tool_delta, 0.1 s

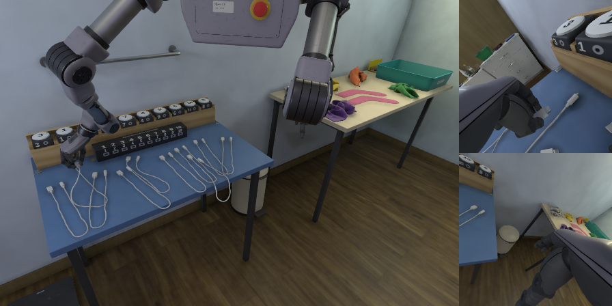R 305 490 972, 0 100 0, 12 0 99, 96, tips 15 -12 123, 26 105 124, 5 106 125, -16 106 122, -40 102 103. L -577 632 882, -2 100 -1, 84 2 54, 11, tips 14 -34 124, 22 -60 125, 5 -59 125, -12 -41 57, -27 -39 53. Base. Camera 695, 2 54 84, 100 -4 0

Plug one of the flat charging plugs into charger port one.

R500500500 L499552504500500497490t506462481i498519492m500517491r500499499l500500499 B500500500
